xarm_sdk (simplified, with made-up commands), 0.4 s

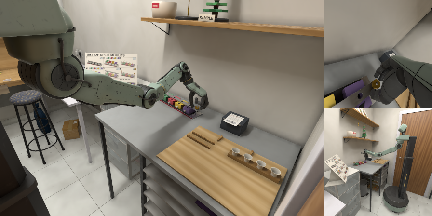R 829 -107 76, 0 0 -100, 28 -96 0, 37, tips 20 28 148, 30 84 150, 9 84 150, -13 49 79. Base. Camera -121 -475 594, 73 49 -48, 57 -82 3
arm.set_servo_cartesian([828.6, -106.6, 76.1, 179.9, 0.1, 16.1])
arm.set_gripper_position(271)
arm.move_thumb(19.6, 28.0, 148.1)
arm.move_index(30.3, 84.0, 149.9)
arm.move_middle(8.5, 83.8, 149.6)
arm.move_ring(-13.2, 48.5, 79.2)
base.move(0.0, 0.0, 0.0)

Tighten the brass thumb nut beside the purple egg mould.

arm.set_servo_cartesian([828.0, -106.7, 77.7, 180.2, 0.2, 47.7])
arm.set_gripper_position(269)
arm.move_thumb(19.7, 27.3, 148.1)
arm.move_index(30.4, 84.3, 149.9)
arm.move_middle(8.6, 83.9, 149.6)
arm.move_ring(-13.2, 48.5, 78.9)
